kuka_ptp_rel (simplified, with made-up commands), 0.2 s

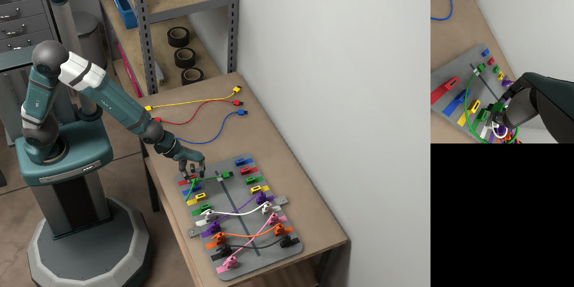R joints -56 15 124 -1 -35, 355 422 123, 38 -5 -92, 12 99 0, 10, tips 16 30 124, 15 64 125, 7 45 63. Torso joints 563. Base. Camera 1268 121 1434, -60 25 -76, 38 92 0

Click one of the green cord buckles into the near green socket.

PTP_REL {A1 1.32, A2 4.31, A3 -2.59, A4 -3.29, A5 -8.50}
GRIP(0.0)
SET_thumb({thumb_x 0.1, thumb_y 4.7, thumb_z -2.1})
SET_index({index_x 0.7, index_y -3.7, index_z -3.1})
